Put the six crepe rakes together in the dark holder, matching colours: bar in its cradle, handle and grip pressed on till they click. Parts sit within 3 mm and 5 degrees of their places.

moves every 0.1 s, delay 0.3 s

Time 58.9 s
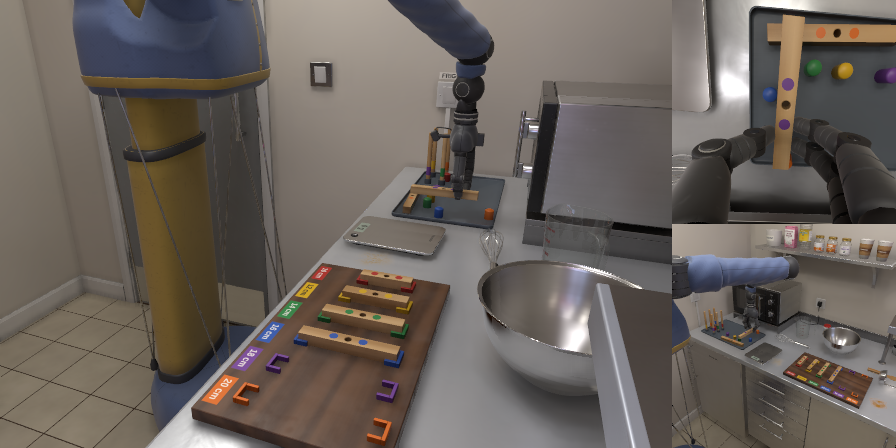C522 R583604566501600501536499593016t500479676i515518677m485518678e515472493

R476496448500499500500e465496465
R476497449e464496467
R476496448e464497469
R476496449e463496471
R475498449e463497473
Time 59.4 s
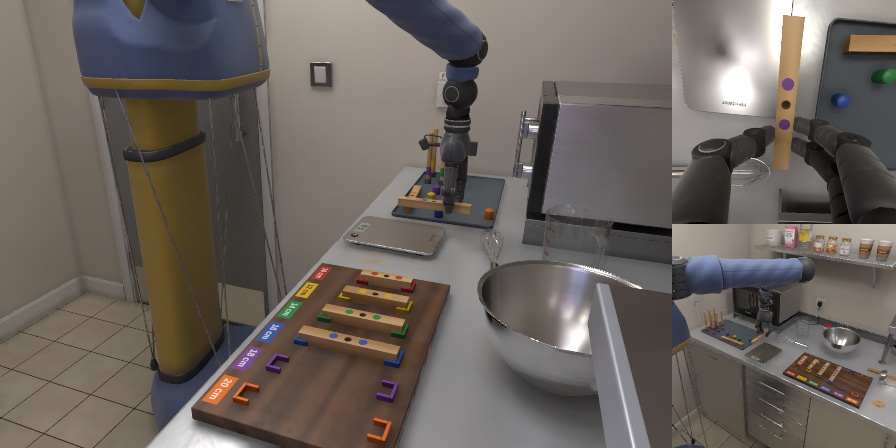C522 R571603538501600501536499593016t500479676i515518677m485518678e497468473

R476496448e463495475
R476496448e462497476
R476496449e462497477
R475498449e463498479
R476495448500500500500e463495482
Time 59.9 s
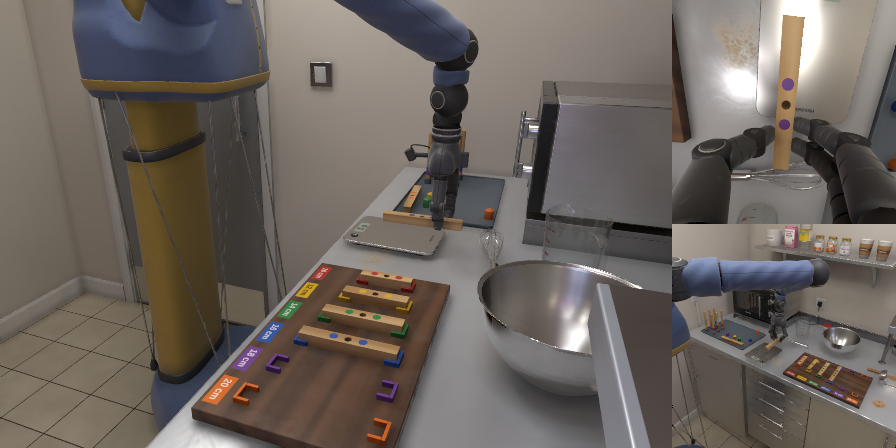C522 R559602510501600501535498594016t500479676i515518677m485518678e477465457

R475497449
R475497449
R476496448
R476496448e468499489
R476496449e470498490
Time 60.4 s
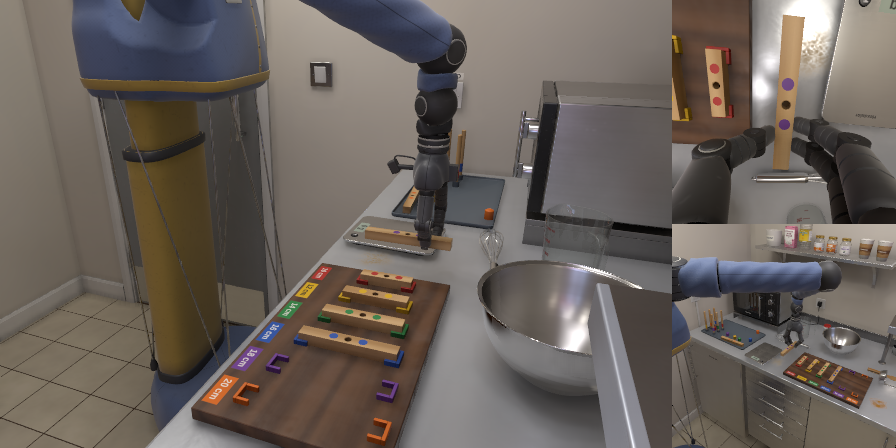C522 R547601482501600502535498594016t500479676i515518677m485518678e456463446

R476496449500499500500e472498492
R476496449e473501493
R476496449e475500493
R476497448e479501495
R476496448e481499495
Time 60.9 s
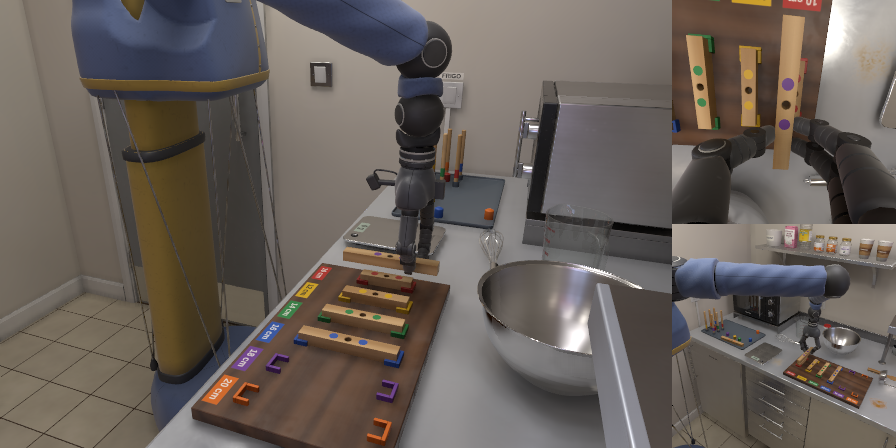C522 R534600454501600502535497594016t500479676i515518677m485518678e438462440

R476496449
R476496449
R475496449
R475496448
R476498450e497502499
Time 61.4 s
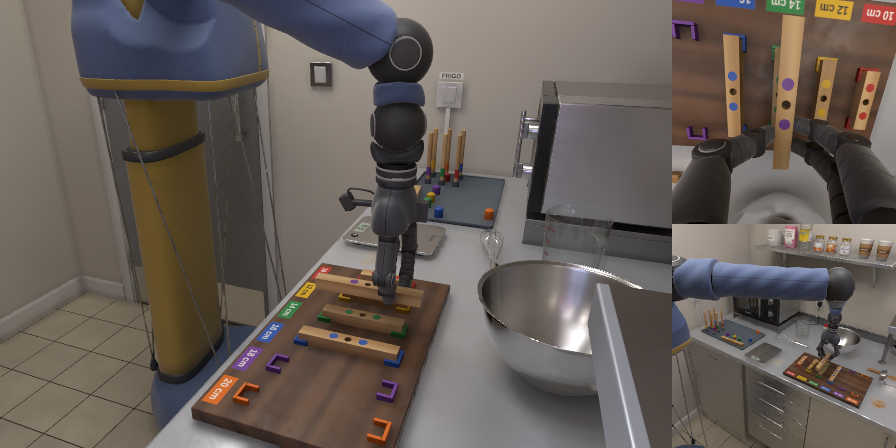C522 R522599426501600503534497594016t500479676i515518677m485518678e425462437

R479508455e505505500
R483518463e512511501
R489522478499499500500e512517501
R495519492e509518501
R498512501
